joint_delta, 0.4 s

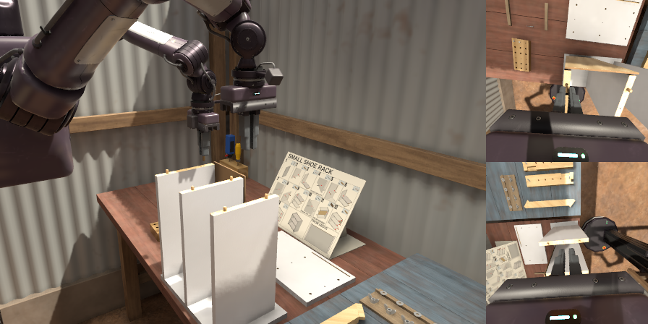R joints 150 46 -137 110 -79 35 -131, 449 -274 512, 1 0 -100, -100 -3 -1, 7. L joints 120 13 -123 89 -65 29 -15, 518 57 402, 0 0 -100, 2 -100 0, 6. Torso joints 871. Base. Camera 21 -875 711, 54 78 -31, 82 -57 1

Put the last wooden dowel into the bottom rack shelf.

R500500500500500500500501 L480501495504513478506494 B500500500
